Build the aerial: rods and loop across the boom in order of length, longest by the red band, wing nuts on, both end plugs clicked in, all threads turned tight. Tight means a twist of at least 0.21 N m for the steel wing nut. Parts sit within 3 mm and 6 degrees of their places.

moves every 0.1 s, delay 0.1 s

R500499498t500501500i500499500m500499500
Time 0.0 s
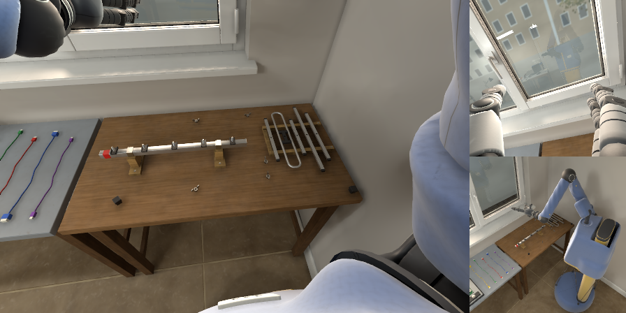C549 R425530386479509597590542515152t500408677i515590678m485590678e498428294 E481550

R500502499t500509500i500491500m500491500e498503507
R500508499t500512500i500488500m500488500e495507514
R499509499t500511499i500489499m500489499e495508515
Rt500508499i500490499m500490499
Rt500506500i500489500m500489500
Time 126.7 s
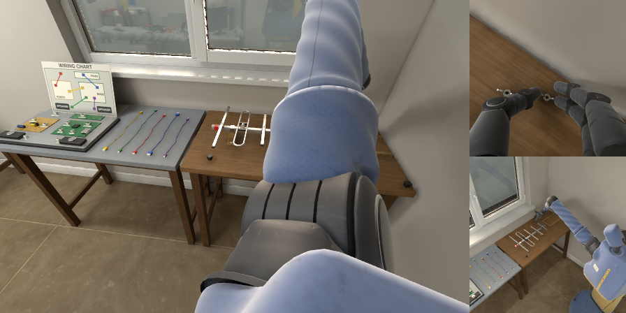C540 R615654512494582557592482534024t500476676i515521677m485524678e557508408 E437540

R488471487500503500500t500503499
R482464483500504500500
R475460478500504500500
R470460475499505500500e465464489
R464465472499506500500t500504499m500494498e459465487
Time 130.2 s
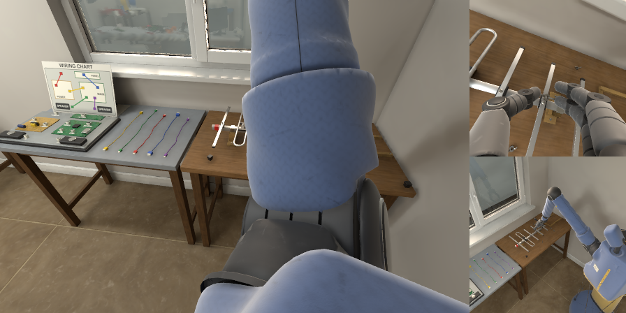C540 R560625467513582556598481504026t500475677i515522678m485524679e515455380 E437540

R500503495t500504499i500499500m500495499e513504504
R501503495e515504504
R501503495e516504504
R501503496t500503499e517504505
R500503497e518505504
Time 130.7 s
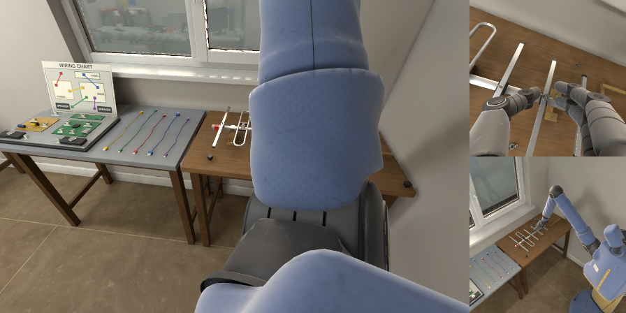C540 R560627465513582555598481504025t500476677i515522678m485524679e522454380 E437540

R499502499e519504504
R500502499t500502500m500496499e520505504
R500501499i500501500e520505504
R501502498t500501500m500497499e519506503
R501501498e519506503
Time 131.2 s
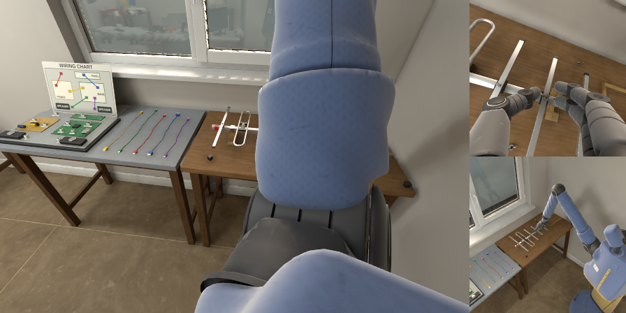C540 R559630465513582555598481505025t500475677i515521678m485524679e532454380 E437540

R500502499i500501500e520506504
R500502499e520507504
R500502499e519507504
Rm500498499e515507503
R500499499
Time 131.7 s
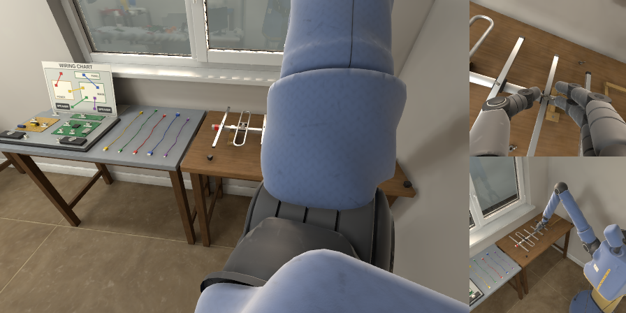C540 R559632465513582555598481505026t500475677i515523678m485524679e541455379 E437540

hold
Rt500502499m500496499
Rt500503499i500499500
Rt500503499m500495499
Rm500496499
Rt500501500m500499500
Rt500499500i500502500m500501500
Rt500497500i500503500m500503500
Rt500496500i500505500m500504500
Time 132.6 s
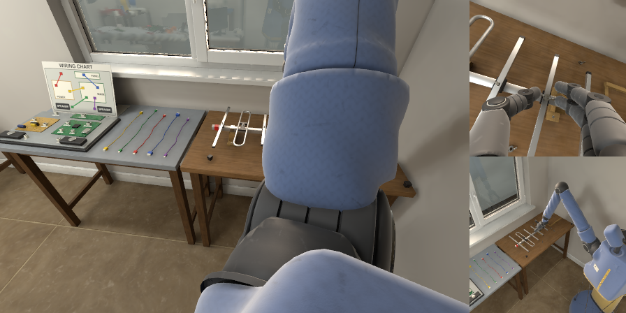C539 R559632465513582555598481504025t500475677i515522678m485525678e543455379 E437540

Rt500495500i500505500m500505500
Rt500495500i500505500
Rm500502500
hold
hold
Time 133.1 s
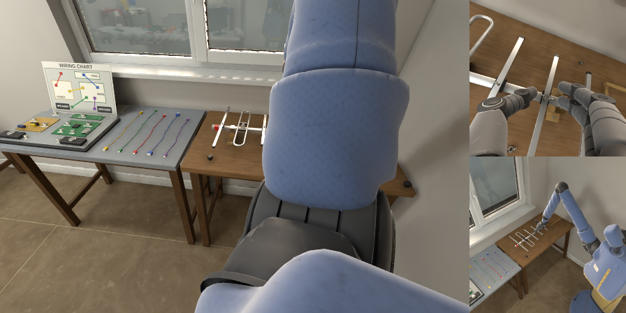C540 R559632465513582555598481504039t500468677i515529678m485530679e543455379 E437540

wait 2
R501497499
R501495499500501500500t500504500i500497501m500496500
R500492498500502501500t500507498i500496499m500494498
R500489498499504503500t500503500i500497500m500497500
R501488499498508506500i500499500m500499500e521498493
R501488499497513509500e535500491
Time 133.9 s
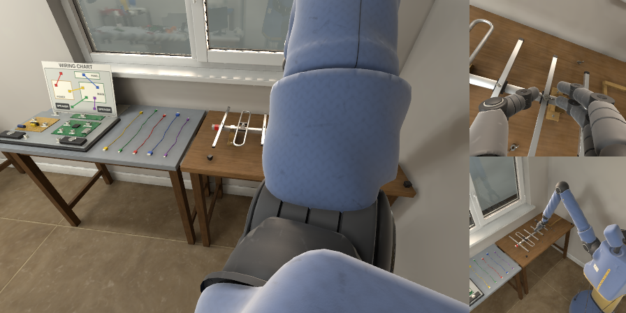C540 R559630465514583554599483501031t500473676i515526678m485526678e543453377 E437540

R502491499495518512500e531502493
R501493500493522513500e521504497
R500496500492526514500e518507501
R500497500491529515500e520509503
R502498500491530515500
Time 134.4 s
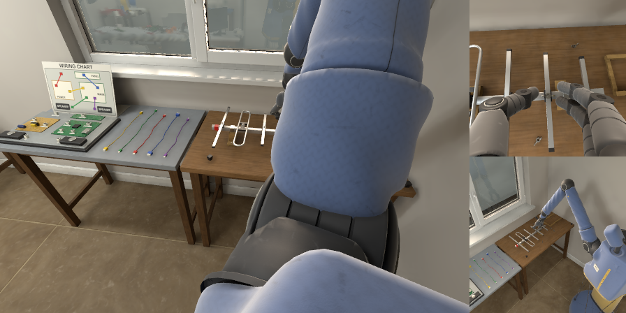C539 R559626465512590541594503467032t500472677i515527678m485527678e556452372 E437540

R502498500491530513500
R501498500490530512500
R501499500490530511500
R501499500490530509500
R501499500490529507500
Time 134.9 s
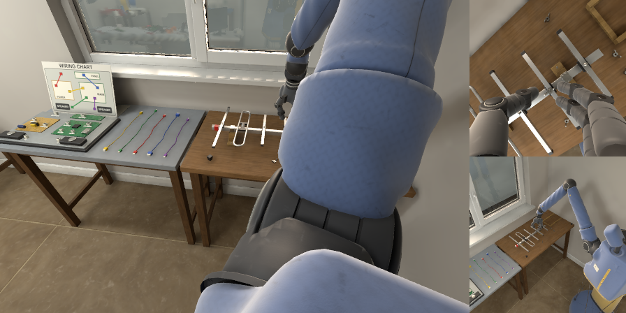C540 R560627465506598520559512420032t500472677i515527678m485527678e568458373 E437540

R501499500491526505500
R501500499492522504500
R501501499494517503500
R501501499496512502500
R500500499497507501500
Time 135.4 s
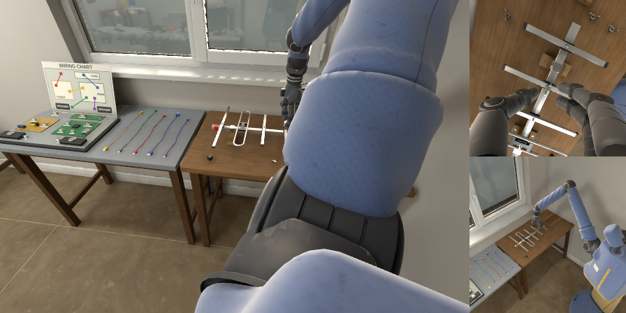C540 R560627464502600503520503402032t500472677i515527678m485526678e574465376 E437540

R500499499
R500499499500501500500
hold
R501498498500500500500
hold
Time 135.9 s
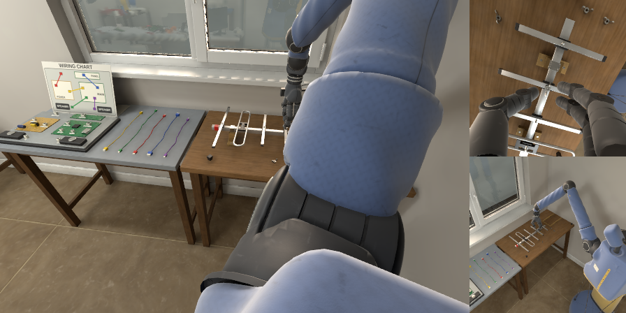C540 R560628464501600500510500401032t500472677i515527678m485526678e575467377 E437540

hold
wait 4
R503497495496500500500
R506497492492500500500
R505502495493500500500
R502508497
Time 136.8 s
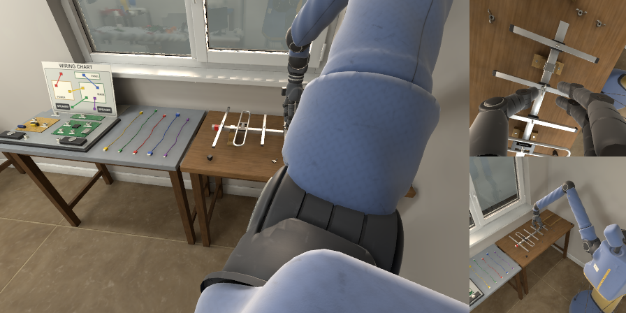C540 R561628463501600493510493401032t500472677i515527678m485526678e574467378 E437540

R501509498
R500506498
R500502498
hold
hold
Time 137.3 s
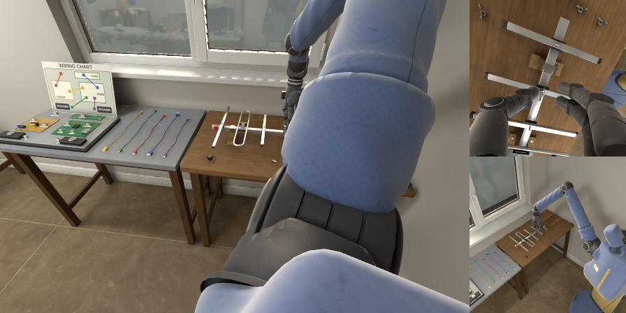C540 R561632462501600491510491401032t500472677i515527678m485526678e573470381 E437540

R507498495501501500500
R513498491501502499500
R511497485501503500500
R505498481500504500500e504498496
R496499481500504500500
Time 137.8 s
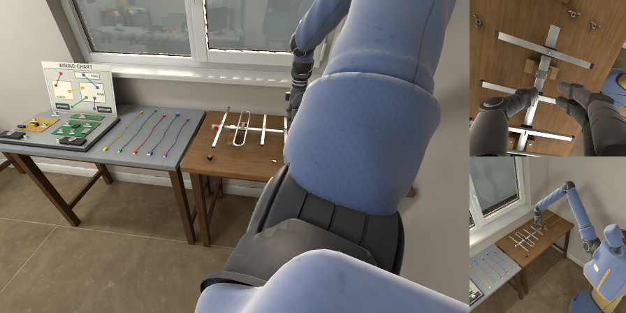C540 R565631458501600492507492401034t500470677i515527678m485526678e576468378 E437540

R489499483500503500500t500502499
R484499488499503500500t500503499
R481499494499503500500
R481499504500503500500
R484499510500503500500
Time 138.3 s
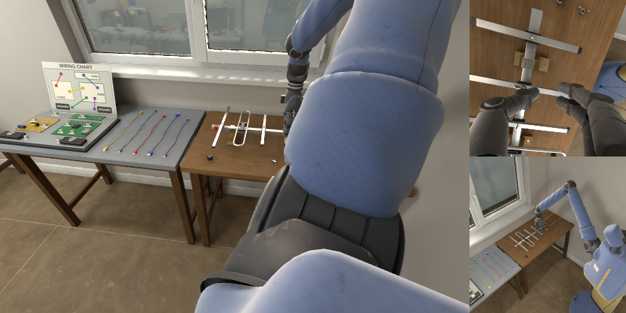C539 R558632453500600492500492400030t500474676i515527678m485526678e576466376 E437540

R489499515500504500500
R496499518500504500500t500497501
R504499517500503501500t500496501
R512498514500503501500t500495501
R517498508500503500500t500494501
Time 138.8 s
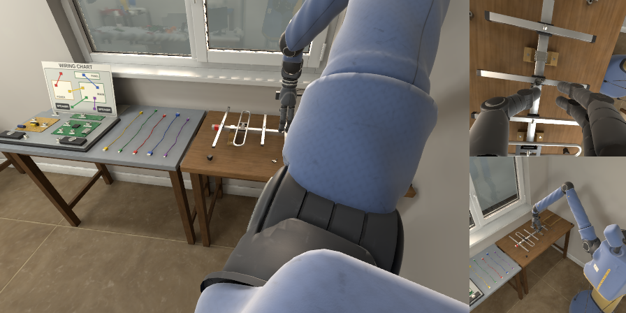C540 R556632461500600491494491401029t500475676i515527678m485526678e575470381 E437540

R519499500501504500500t500495501
R518499493501504500500t500496501
R515498486500504500500
R508498482500503499500t500501501
R500499480500503499500t500503500
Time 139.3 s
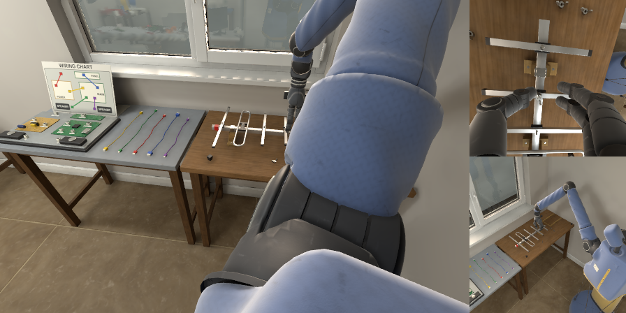C540 R564632459499600492487492401037t500467677i515527678m485526678e579470378 E437540

R492499481500504500500t500504500
R486499485500504500500t500505499
R482498492500503500500t500506499
R480498500499503500500t500506498
R482499508499503501500
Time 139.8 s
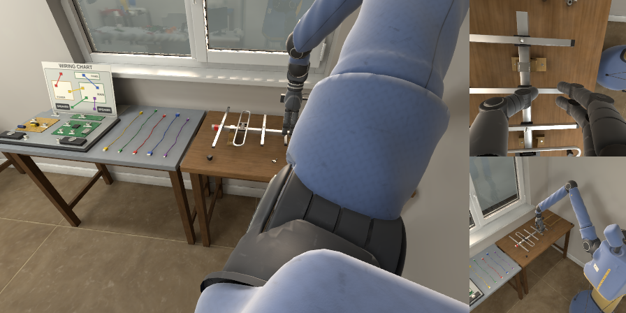C539 R559632453499600492481492402033t500471677i515527678m485526678e581468375 E437540

R486500514500503501500
R494499517500503500500t500498501
R501499518500503500500t500496501
R509499515500504500500t500495502
R515499511501504500500t500494502
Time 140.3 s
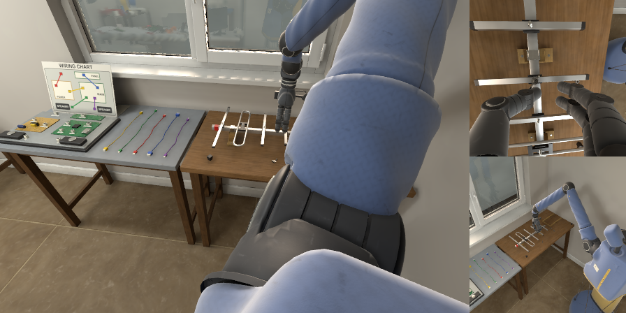C540 R554632461498600491474491404027t500477675i515527678m485526678e579472380 E437540

R518498504501503500500t500493502
R519498496500503500500t500494501
R516498488500504500500t500496501
R511498483500504500500
R503498481500504500500t500501500
